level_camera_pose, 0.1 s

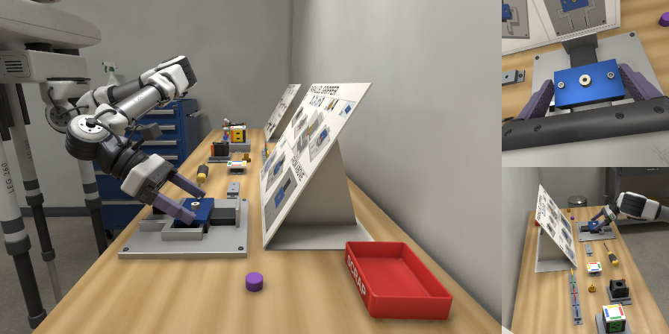R -112 218 501, 81 59 -1, -1 0 -100, 99. Base. Camera 1065, 0 28 96, 100 1 0
R472554375581559499499500400099 B500500500

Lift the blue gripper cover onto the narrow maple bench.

R472554375581559499499500400089
